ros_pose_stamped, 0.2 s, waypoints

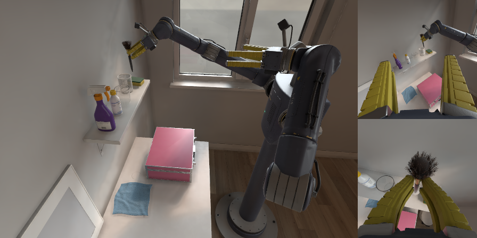R 890 -84 706, 81 14 -57, 18 -98 2, 13. L 376 259 846, 87 -48 -11, -49 -87 -9, 110. Camera 471 947 1069, 11 -79 -60, -99 -14 0
right_pose: {position: {x: 0.8896, y: -0.0835, z: 0.7064}, orientation: {x: -0.882, y: -0.083, z: -0.463, w: 0.035}}
right_gripper: {position: 0.0129}
left_pose: {position: {x: 0.3760, y: 0.2588, z: 0.8457}, orientation: {x: 0.712, y: -0.218, z: 0.654, w: 0.134}}
left_gripper: {position: 0.1101}

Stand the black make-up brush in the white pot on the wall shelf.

right_pose: {position: {x: 0.9263, y: -0.0793, z: 0.7084}, orientation: {x: -0.876, y: -0.075, z: -0.474, w: 0.041}}
right_gripper: {position: 0.0000}
left_pose: {position: {x: 0.3758, y: 0.2589, z: 0.8458}, orientation: {x: 0.712, y: -0.218, z: 0.654, w: 0.134}}
